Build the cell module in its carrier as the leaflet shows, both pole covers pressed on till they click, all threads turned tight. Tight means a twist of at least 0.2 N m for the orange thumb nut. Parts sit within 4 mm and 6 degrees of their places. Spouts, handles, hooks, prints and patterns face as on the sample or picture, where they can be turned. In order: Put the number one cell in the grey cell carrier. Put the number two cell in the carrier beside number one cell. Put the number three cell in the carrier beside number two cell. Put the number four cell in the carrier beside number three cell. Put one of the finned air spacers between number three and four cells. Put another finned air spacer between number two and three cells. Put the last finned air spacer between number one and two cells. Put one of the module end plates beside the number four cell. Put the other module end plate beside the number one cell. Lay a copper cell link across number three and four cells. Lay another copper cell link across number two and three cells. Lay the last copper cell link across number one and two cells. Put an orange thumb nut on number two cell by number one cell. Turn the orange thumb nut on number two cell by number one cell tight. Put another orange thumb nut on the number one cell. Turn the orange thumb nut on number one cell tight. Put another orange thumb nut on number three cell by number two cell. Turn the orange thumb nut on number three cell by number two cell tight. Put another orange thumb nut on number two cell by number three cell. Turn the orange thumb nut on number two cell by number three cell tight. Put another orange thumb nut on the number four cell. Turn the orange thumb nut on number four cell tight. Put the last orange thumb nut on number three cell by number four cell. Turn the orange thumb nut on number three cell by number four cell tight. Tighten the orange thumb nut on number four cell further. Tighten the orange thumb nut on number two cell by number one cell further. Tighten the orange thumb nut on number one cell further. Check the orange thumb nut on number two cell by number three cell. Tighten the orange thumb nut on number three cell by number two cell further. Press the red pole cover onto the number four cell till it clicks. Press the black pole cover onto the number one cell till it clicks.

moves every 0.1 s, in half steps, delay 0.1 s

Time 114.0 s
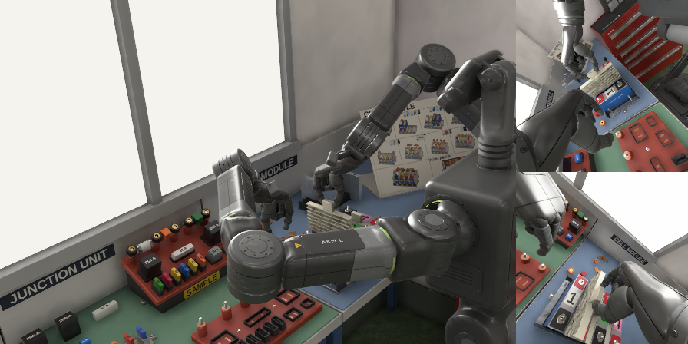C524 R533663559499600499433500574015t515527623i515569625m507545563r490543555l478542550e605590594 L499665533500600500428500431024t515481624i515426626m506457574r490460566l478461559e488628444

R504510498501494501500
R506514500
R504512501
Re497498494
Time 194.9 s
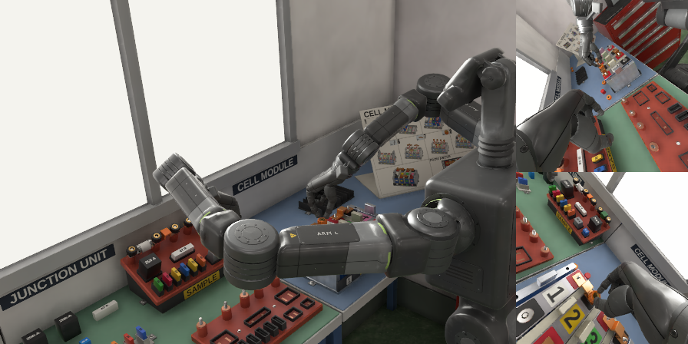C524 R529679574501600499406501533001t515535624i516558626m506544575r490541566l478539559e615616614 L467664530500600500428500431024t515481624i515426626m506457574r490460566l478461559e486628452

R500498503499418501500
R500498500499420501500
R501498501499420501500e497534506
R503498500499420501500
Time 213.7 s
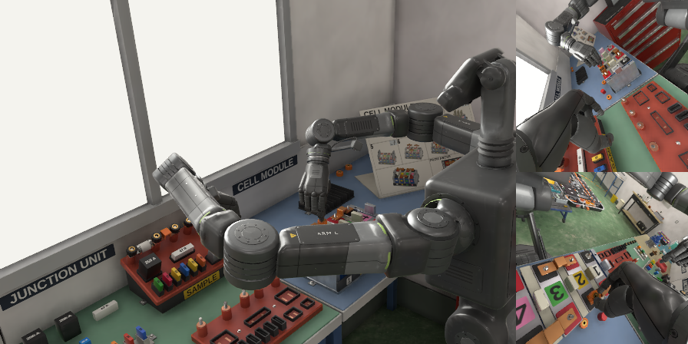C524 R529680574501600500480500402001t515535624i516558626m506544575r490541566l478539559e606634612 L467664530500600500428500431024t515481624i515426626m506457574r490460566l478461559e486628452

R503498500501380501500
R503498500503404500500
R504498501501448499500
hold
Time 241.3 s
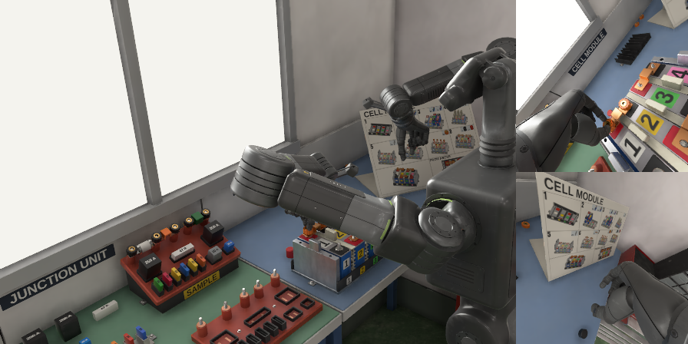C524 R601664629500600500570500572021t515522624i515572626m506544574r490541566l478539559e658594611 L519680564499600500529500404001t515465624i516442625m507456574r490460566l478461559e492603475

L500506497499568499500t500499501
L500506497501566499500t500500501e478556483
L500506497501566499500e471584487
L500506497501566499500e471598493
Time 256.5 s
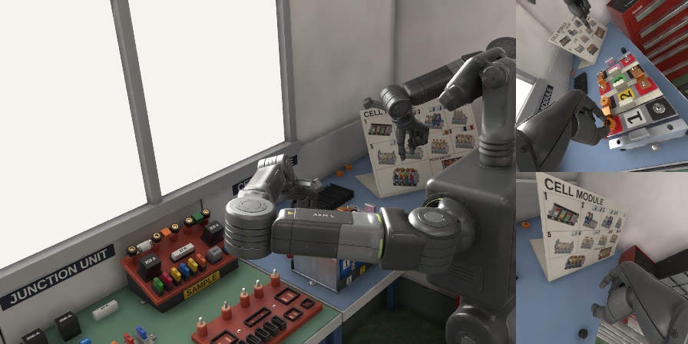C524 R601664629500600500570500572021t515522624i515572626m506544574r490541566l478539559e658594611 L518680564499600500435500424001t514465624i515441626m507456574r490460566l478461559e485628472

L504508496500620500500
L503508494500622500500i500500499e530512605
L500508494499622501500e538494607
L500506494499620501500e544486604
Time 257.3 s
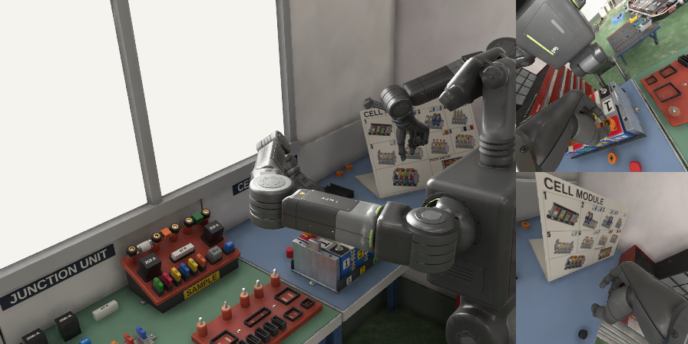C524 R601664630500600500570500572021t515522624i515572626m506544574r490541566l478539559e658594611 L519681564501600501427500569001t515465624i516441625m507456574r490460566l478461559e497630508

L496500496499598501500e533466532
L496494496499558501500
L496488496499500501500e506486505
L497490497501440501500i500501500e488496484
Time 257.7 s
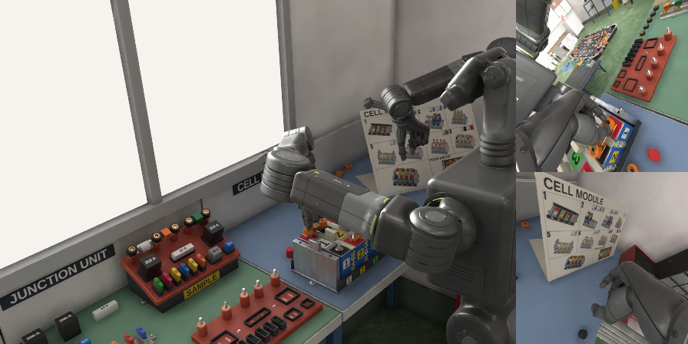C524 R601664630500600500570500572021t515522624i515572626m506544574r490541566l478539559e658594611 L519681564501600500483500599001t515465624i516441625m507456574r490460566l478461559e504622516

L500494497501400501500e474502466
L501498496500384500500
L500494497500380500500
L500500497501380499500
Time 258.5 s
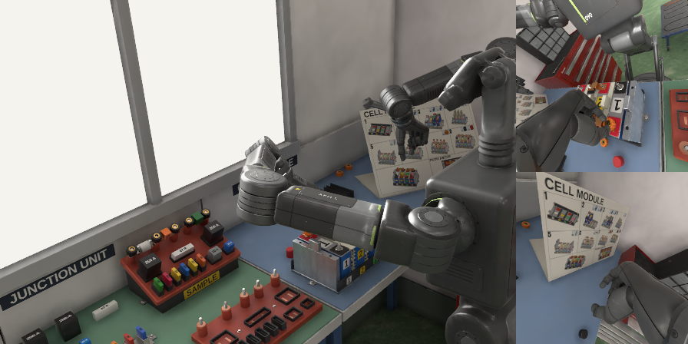C524 R601664630500600500570500572021t515522624i515572626m506544574r490541566l478539559e658594611 L518680564499600499400500502001t515465624i516442626m507456574r490460566l478461559e491622493

L503496497503386500500e488460409
L501498499503392500500
L501498499503400500500e514428448
L501496499503416500500
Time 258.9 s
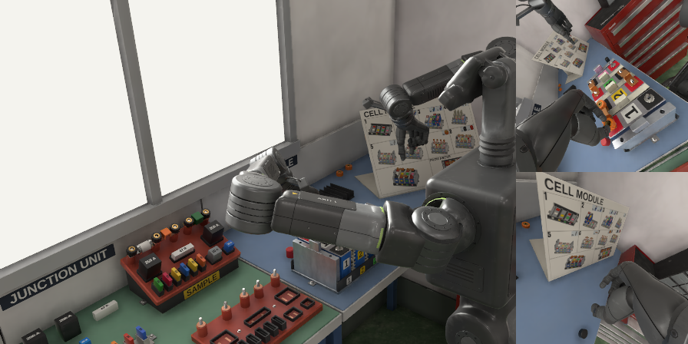C524 R601664629500600500570500572021t515522624i515572626m506544574r490541566l478539559e658594611 L518680564499600499428499430001t515465624i516442626m507456574r490460566l478461559e488615475

L503496500503430500500
L503498500500436500500
L503498500500440500500
L501496499500446500500e574396543
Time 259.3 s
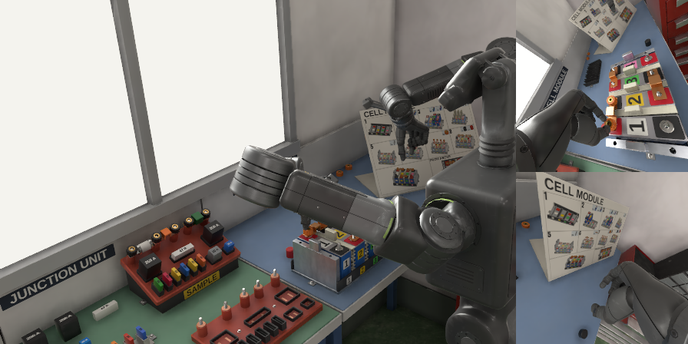C524 R601664629500600500570500572021t515522624i515572626m506544574r490541566l478539559e658594611 L518680564500600500473500404001t515465624i516442626m507456574r490460566l478461559e494598473

L503496497500452500500e554434533
L503498497500456500500e518480513
L500500497501456499500e489514501
L496498499501454499500e476530497
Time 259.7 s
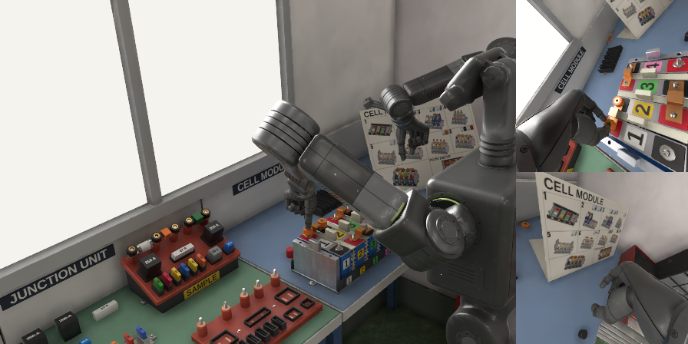C524 R601664630500600500570500572021t515522624i515572626m506544574r490541566l478539559e658594611 L519680564499600499507499400001t515465624i516442626m507456574r490460566l478461559e504584479

L497498500500438500500e469544507
L501498499500414500500e468558530
L501498499500394500500e486546560
L501498499500386500500
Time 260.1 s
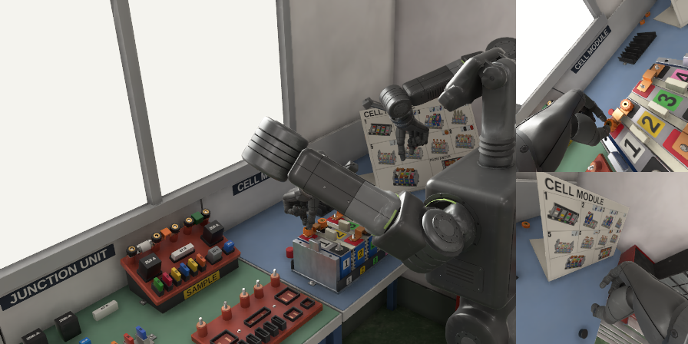C524 R601664629500600500570500572021t515522624i515572626m506544574r490541566l478539559e658594611 L518680564500600499548499412001t515465624i516442626m507456574r490460566l478461559e499593481

L503498500500382500500
L503498500499380501500e554492602
L501498499499380501500
L501500496499380501500e533532583
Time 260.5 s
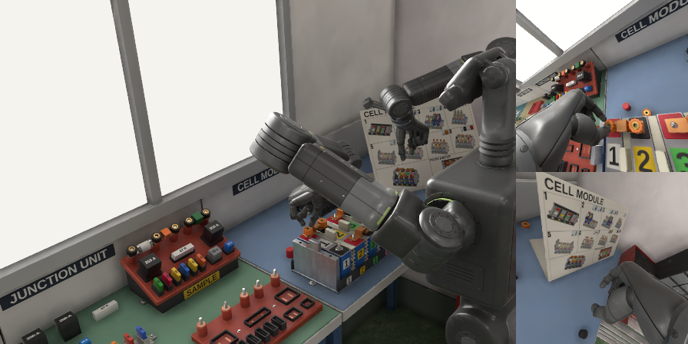C524 R601664630500600500570500572021t515522624i515572626m506544574r490541566l478539559e658594611 L518679564501600500596500473001t515465624i516442626m507456574r490460566l478461559e504594498

L501500496500380500500
L500500494499380499500e527532559
L500498497499406499500
L501498499500452500500
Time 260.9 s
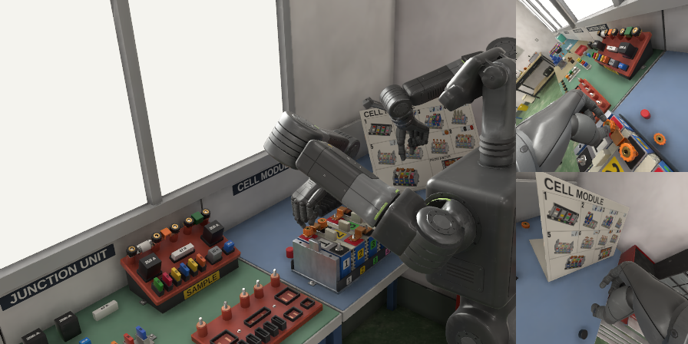C524 R601664630500600500570500572021t515522624i515572626m506544574r490541566l478539559e658594611 L518680564500600500584500554001t515465624i516442626m507456574r490460566l478461559e510600513

hold
hold
L500498497500500500500
L500498497
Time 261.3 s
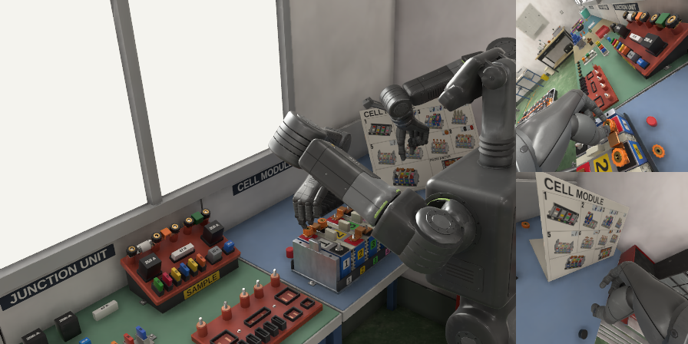C524 R601664630500600500570500572021t515522624i515572626m506544574r490541566l478539559e658594611 L519680564500600500571500570001t515465624i516442626m507456574r490460566l478461559e512602515

L500500497
L500508497
L500514497500508500500
L500512497500546500500
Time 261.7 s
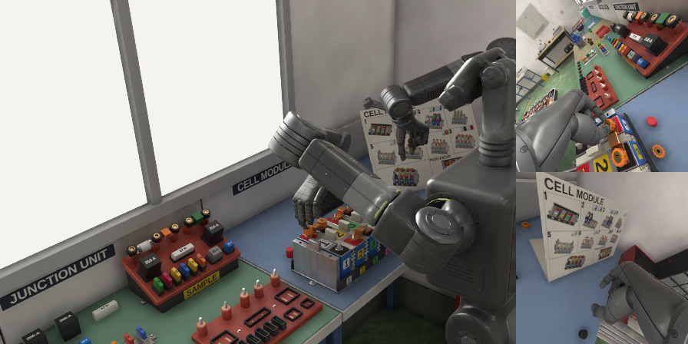C524 R601664630500600500570500572021t515522624i515572626m506544574r490541566l478539559e658594611 L519680564500600500571500571001t515465624i516442626m507456574r490460566l478461559e512602515

L500506497501588499500e484478467
L500506497501614499500e460492445
L500506497500620500500
L499506499500620500500
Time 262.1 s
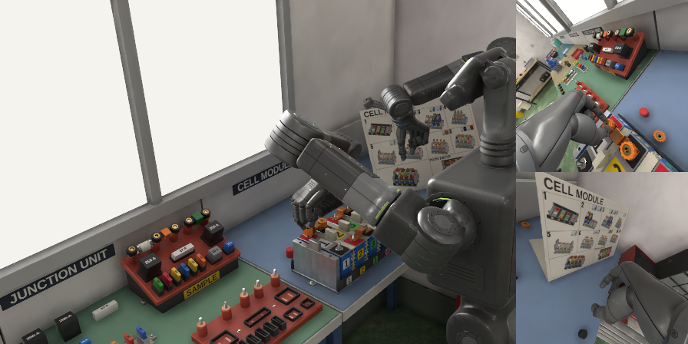C524 R601664629500600500569501572021t515522624i515572626m506544574r490541566l478539559e658594611 L518681564500600500596500529001t515465624i516442625m507456574r490460566l478461559e508599509

L499506499499622499500t499499500
L500506497499622499500i500499500e448508399
L500506497500620500500
L501506496500616500500i499498501e458522397
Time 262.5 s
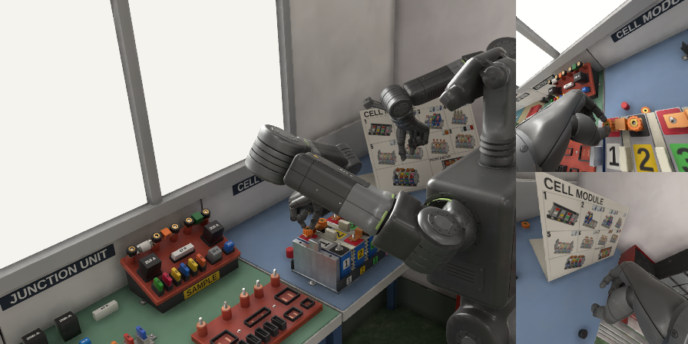C524 R601664629500600500570501572021t515522624i515572626m506544574r490541566l478539559e658594611 L518681564500600499587500450001t515466624i516443625m507456574r490460566l478461559e498600493

L500506494500612500500t499498500i500498501
L498506496500600500500e479518430
L498508496501584499500
L500508497499572499500
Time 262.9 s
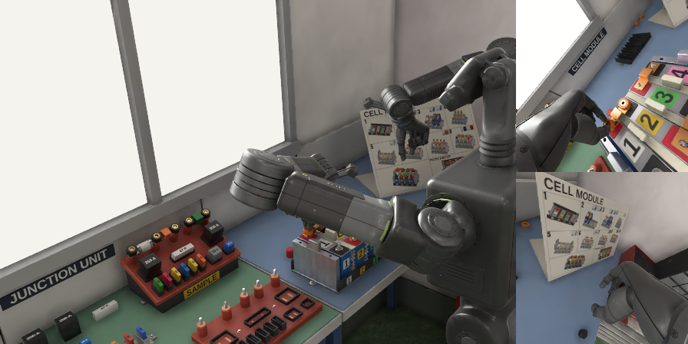C524 R601664629500600500570500572021t515522624i515572626m506544574r490541566l478539559e658594611 L519681564499600500529500404000t515464624i516442626m507456574r490460566l478461559e492604475

L500508497499568499500t499500500
L500508497500568500500e479554484
L498508496500566500500e474576487
L498506496499566499500
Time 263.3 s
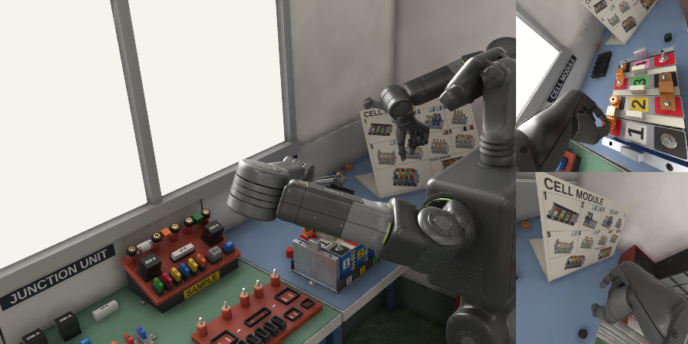C524 R601664629500600500570500572021t515522624i515572626m506544574r490541566l478539559e658594611 L519681564499600500481500402000t515464625i516442625m507456574r490460566l478461559e489608470

L498506496499574499500
L500508497499582499500t500501500
L501508496500590500500i500499500e497550548
L501508496500602500500e504542568
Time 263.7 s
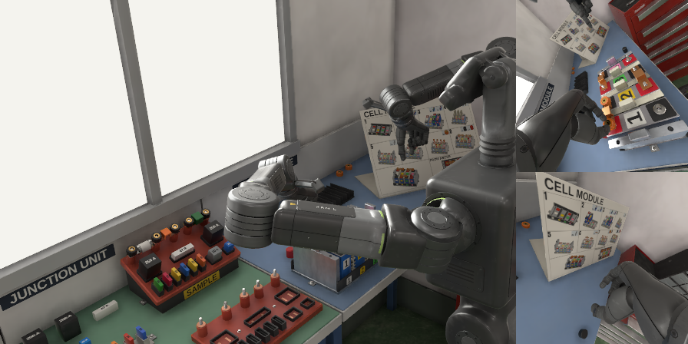C524 R601664629500600500570500572021t515522624i515572626m506544574r490541566l478539559e658594611 L518681564500600500437500422000t515464624i516441626m507456574r490460566l478461559e486622472

L501506496500614500500e513534590
L501506496497620500500t500501500i500501500
L501506496497622500500e534516609
L503506494499622501500
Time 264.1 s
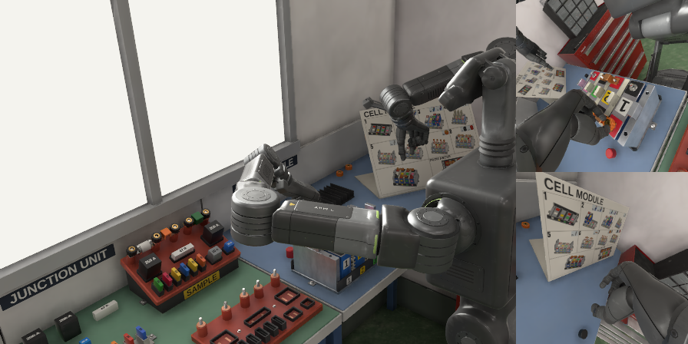C524 R601664630500600500570500572021t515522624i515572626m506544574r490541566l478539559e658594611 L518681564500600501401500485001t515465624i515440626m507456574r490460566l478461559e488628488

L500506494499622501500i500501500e546504598
L498506496499620501500i500501500e550492588
L498506496499620501500e554462575
L497506494499620501500i500501500e550456561
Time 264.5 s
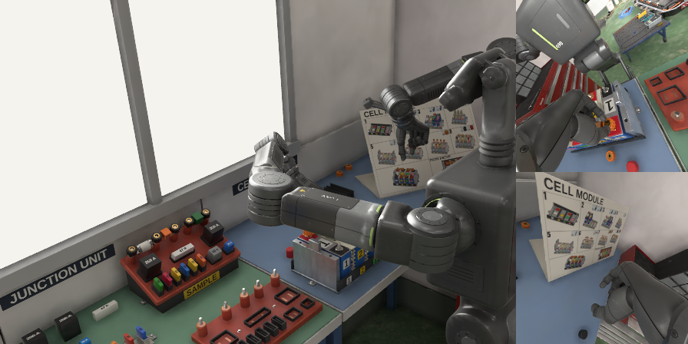C524 R601664630500600500570500572021t515522624i515572626m506544574r490541566l478539559e658594611 L519681564501600501422500563001t515465624i516441626m507456574r490460566l478461559e497629507

L496506496499612501500t500499500e541464545
L496506496499574501500
L494506497499532501500
L494504497
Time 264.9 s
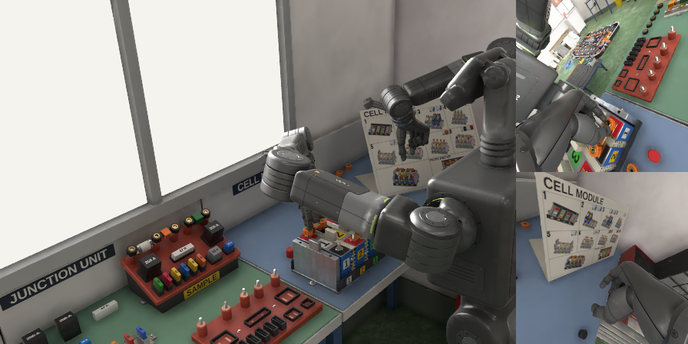C524 R601664630500600500570501572021t515522624i515572626m506544574r490541566l478539559e658594611 L519681564501600500482500598001t515465624i516441626m507456574r490460566l478461559e504622516

hold
L496506499501500501500
hold
Lt501500500i500501499
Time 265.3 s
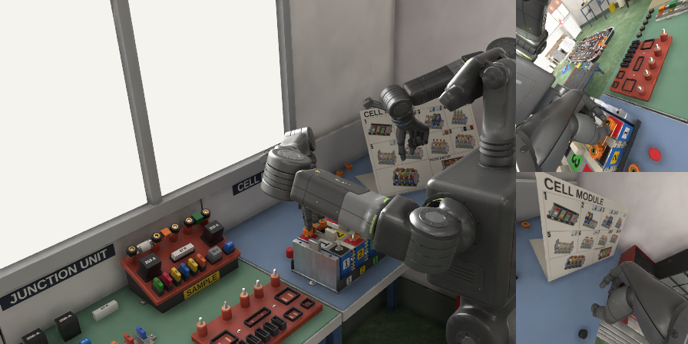C524 R601664629500600500570500572021t515522624i515572626m506544574r490541566l478539559e658594611 L519681564500600500485501599001t515465624i516441626m507456574r490460566l478461559e505621516

R495492490500496500500t500498500i500501500 L495490493t501505500i499496499
R489482477500486500500e501498499 L495464488t501513500i499489499e499470489
R482486460500474500500e501488493 L493440466t501515500i499486500e491444468
R482508446500466500500 L492430431t500509500i500491501e481422440
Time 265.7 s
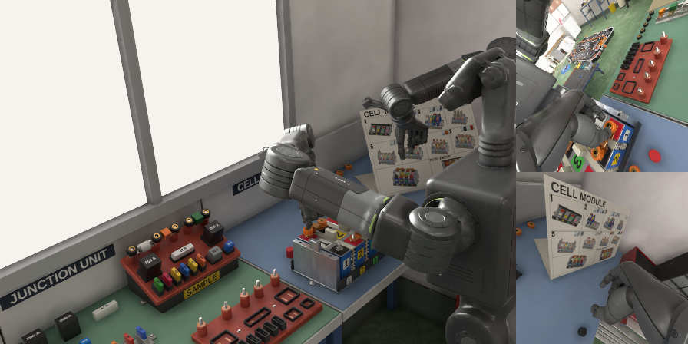C524 R599662627500600500565501576023t515521624i515573626m506544574r490541566l478539559e658594611 L518677563500600500485500599012t515473625i515434625m507456574r490460566l478461559e504619515

R480532436500462500500 L489438399t499503500e467430414
R475546435500460500500 L485448385e459452396
R474556436500458500500 L484462383t500499500i500501500e460472394
R474562439500458500500e464528519 L482468382e464480390
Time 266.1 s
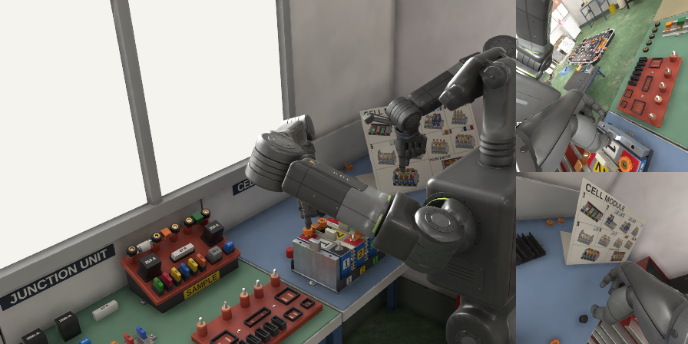C524 R595669615500600500543500590023t515520624i515573626m506544574r490541566l478539559e656592610 L516666544500600501485499599021t515479624i515428626m507457574r490460566l478461559e498606500

R474566439500460500500e460542526 L485472382e470482387
R477572439499460501500e449542524 L485478379e487476383
R477578439499460501500e442552523 L485482379e492482380
R477584439501460501500e436564523 L485486379e492496377
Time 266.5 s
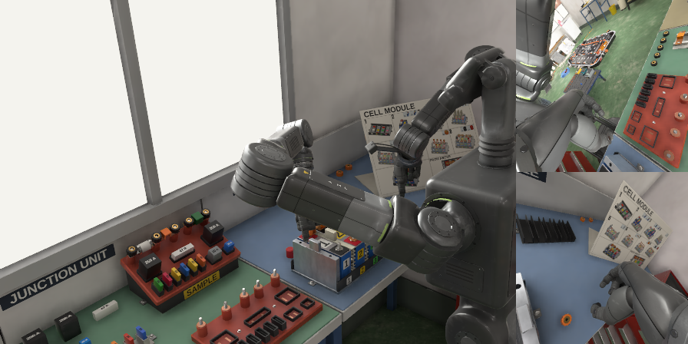C524 R590683603500600500515500599023t515520624i515573626m506544574r490541566l478539559e647599614 L512661520500600501485499599020t515478624i515429626m507457574r490460566l478461559e493602476

R480586447500466500500e439578523 L485492376e498512377
R485576463499474501500e456578519 L482498376e512506373
R493554478499486501500e475558513 L484510392e517508389
R500526492 L491524417e514516416
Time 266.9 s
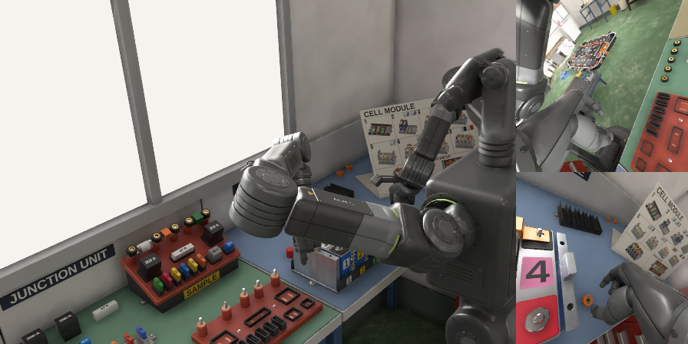C524 R586700594500600500493500600023t515520624i515573626m506544574r490541566l478539559e635613619 L509660496500600501485499599020t515478624i515429626m507457574r490460566l478461559e493602451

L496526448
L499514477
hold
hold
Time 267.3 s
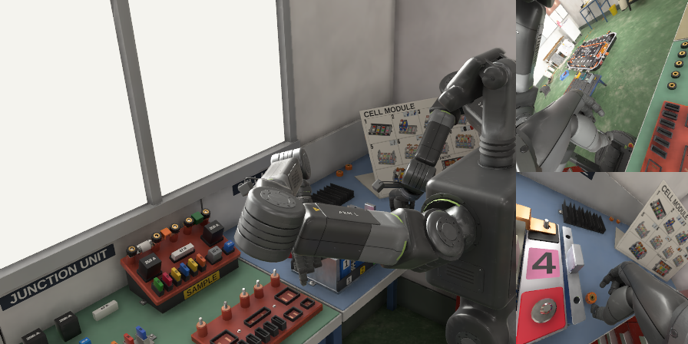C524 R586702593500600500493500600023t515520624i515573626m506544574r490541566l478539559e633617620 L508664486500600500485500599020t515478624i515429626m507457574r490460566l478461559e495605439

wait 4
L501498501
hold
hold
R500518500e496528504
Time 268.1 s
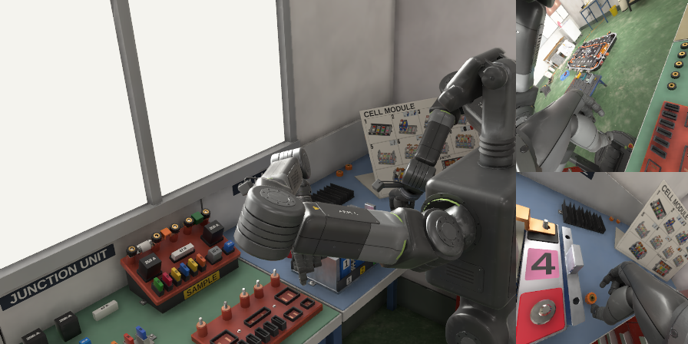C524 R586702593500600500493500600023t515520624i515573626m506544574r490541566l478539559e634617620 L508664487500600500485500599020t515478624i515429626m507457574r490460566l478461559e495605439

R500536500e499552510
R503544500
R501538501
R501524501
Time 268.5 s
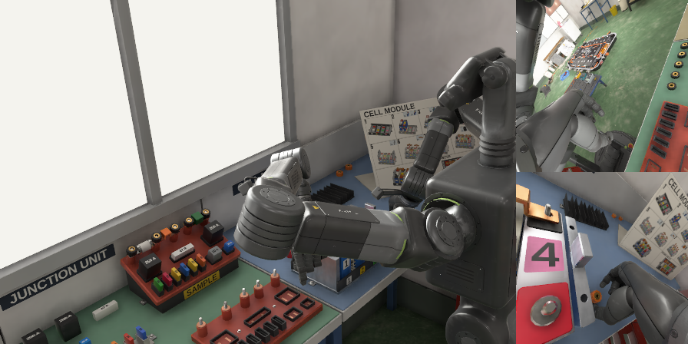C524 R586708593500600500493500600023t515520624i515573626m506544574r490541566l478539559e633624621 L508664487500600500485500599020t515478624i515429626m507457574r490460566l478461559e495605439

hold
hold
hold
R501498499t500506500i500493500
Rt500511500i500488500
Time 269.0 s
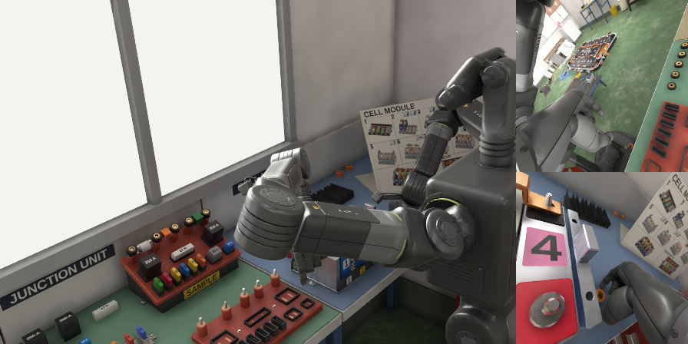C524 R586710594500600500493500600023t515520624i515573626m506544574r490541566l478539559e632626621 L508664487500600500485500599020t515478624i515429626m507457574r490460566l478461559e495605439

Rt500512500i500491500
Rt500504499i500495498m500500499r500500499
Rt501507498i501491497m500500497r500500497l501500498
Rt501511496i502486495
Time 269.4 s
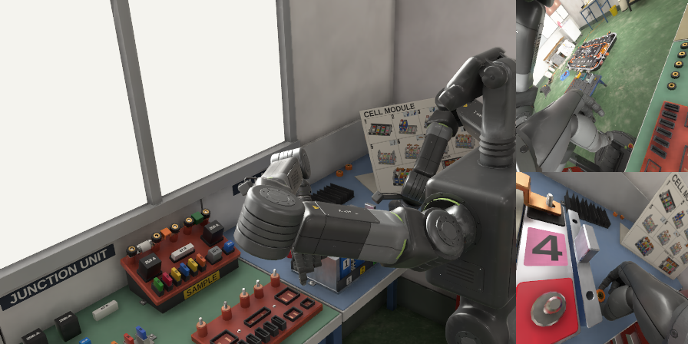C524 R586710593500600500493500600012t515528625i515565625m506544574r490541566l478539559e632626621 L508664487500600500485500599020t515478624i515429626m507457574r490460566l478461559e495605439

Rt501512497i502488497m500500497r500500497l501501497
Rt501513497i502488497m500500497r500500497
Rm500500497r500500497l501500498
Rm500500497r500500497l500500498
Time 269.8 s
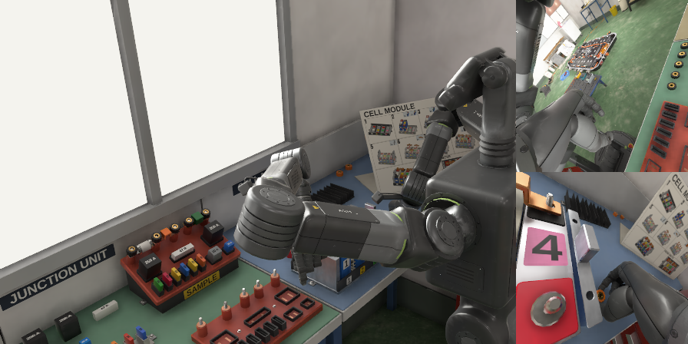C524 R586710593500600500493500600011t515528624i515564625m506544570r490541562l479540556e632626621 L508664487500600500485500599020t515478624i515429626m507457574r490460566l478461559e495605439

hold
R501494501m500500497r500501497l500500498
R501468501
R501436499500498500500m500500497r500501498l500501498
R495406493500492500500e524436492
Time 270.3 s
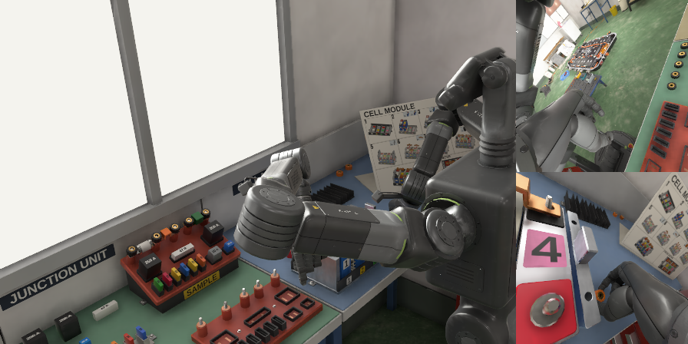C524 R586709593500600500493500600010t515529624i515564625m506544566r490541558l479540553e633625621 L508664487500600500485500599020t515478624i515429626m507457574r490460566l478461559e495605439

R491390489500486500500m500501497r499501498e530424487
R484384482501476501500e532424483
R477396474500468500500r500501499l500501499e529438483
R472412472500460500500e522448482
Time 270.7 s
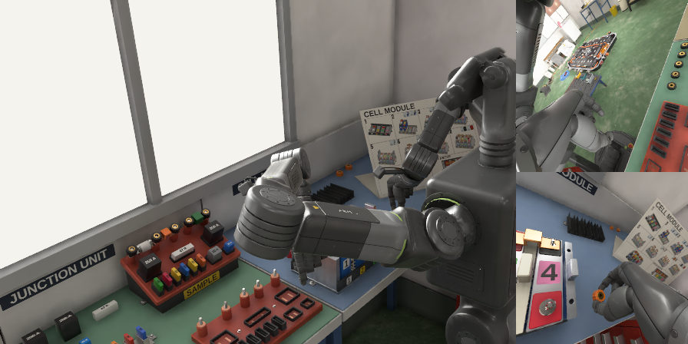C524 R584688591500600500483500599011t515529624i515564625m507545563r490542556l478541552e639612619 L508664487500600500485500599020t515478624i515429626m507457574r490460566l478461559e495605439

R470434470500458500500
R470450470500458500500
R469462469500460500500
R469474469500460500500
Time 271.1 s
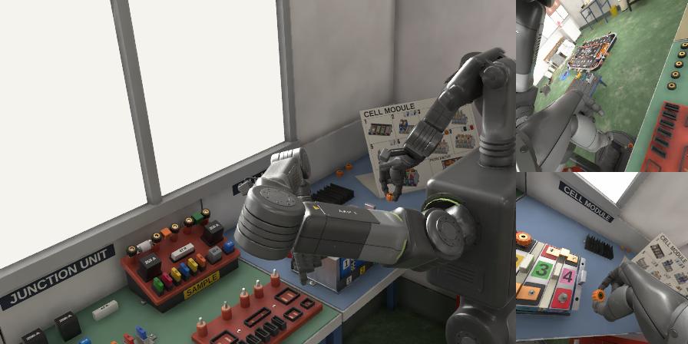C524 R578674585500600500457500590011t515529624i515564625m507545562r490543556l478542551e642603616 L508664487500600500485500599020t515478624i515429626m507457574r490460566l478461559e495605439

R469480469500458500500
R470486470499458501500
R471492469499458501500e499500499
R471498469499458501500
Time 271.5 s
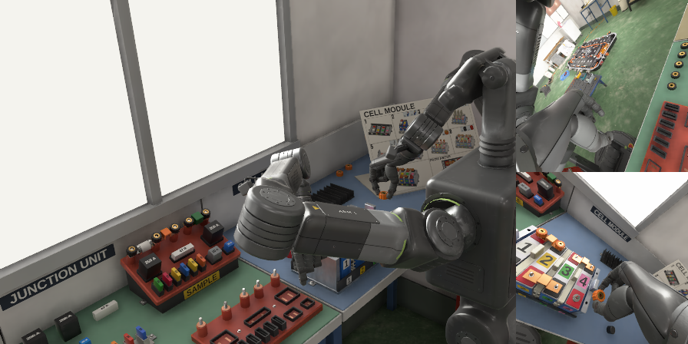C524 R571669579500600500433500574011t515529624i515564625m507545562r490543556l478542551e642602616 L508664487500600500485500599020t515478624i515429626m507457574r490460566l478461559e495605439

R469502469500458500500
R469508469500460500500 L501498501
R470514470499460501500
R471520469499458501500
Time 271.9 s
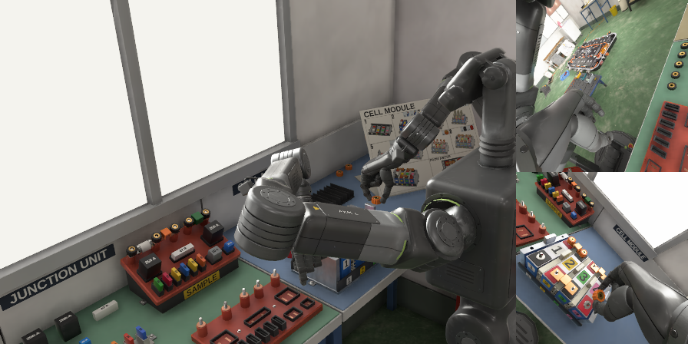C524 R565670572500600501414500552011t515529624i515564625m507545562r490543556l478542551e639603616 L508664487500600500485500599020t515478624i515429626m507457574r490460566l478461559e495605439

R473526470499458501500
R476536473500466500500e473524506
R481542480500474500500e473526506
R489530488499484501500e485518502
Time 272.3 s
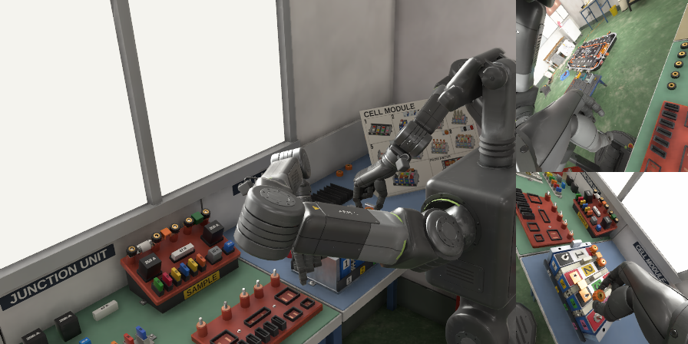C524 R559675566500600500403500526011t515529624i515564625m507545562r490543556l478542551e635608617 L508664487500600500485500599020t515478624i515429626m507457574r490460566l478461559e495605439

hold
hold
hold
hold
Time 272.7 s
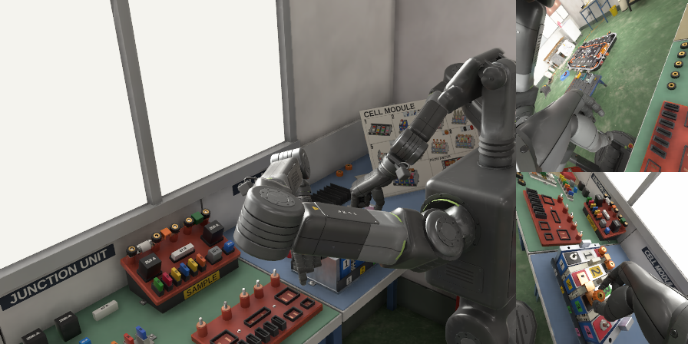C524 R557679565500600500402500519011t515529624i515564625m507545562r490543556l478542551e633610618 L508664487500600500485500599020t515478624i515429626m507457574r490460566l478461559e495605439

hold
hold
R502500504
hold
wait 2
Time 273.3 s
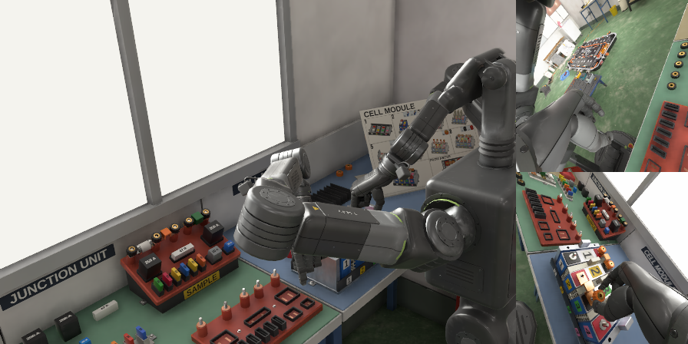C524 R557680565500600500402500519011t515529624i515564625m507545562r490543556l478542551e633611618 L508664487500600500485500599020t515478624i515429626m507457574r490460566l478461559e495605439

R501504499
R503510497
R503516497501500499500
R503514500
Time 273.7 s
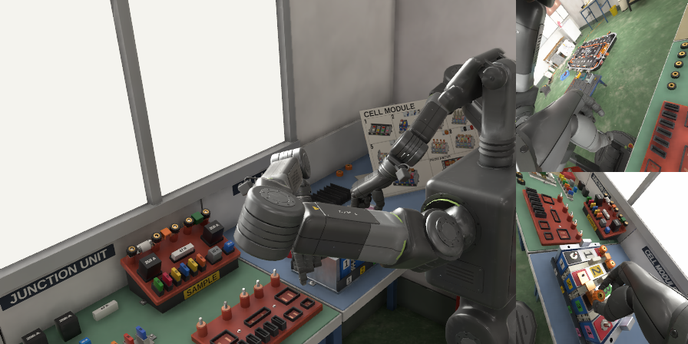C524 R557681565500600500402500519011t515529624i515564625m507545562r490543556l478542551e633611618 L508664487500600500485500599020t515478624i515429626m507457574r490460566l478461559e495605439

R501508501
hold
hold
R501500501500546500500
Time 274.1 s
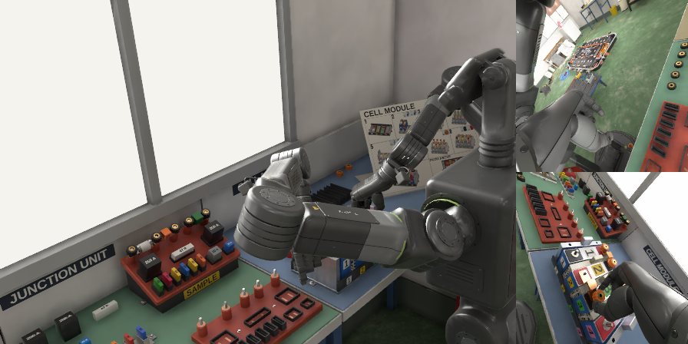C524 R557683565500600500402500519011t515529624i515564625m507545562r490543556l478542551e632613618 L508664487500600500485500599020t515478624i515429626m507457574r490460566l478461559e495605439

R501500501500590500500e408490471
R501500499500614500500e378484450
R501500499500618500500
R503500500501618501500e391496439
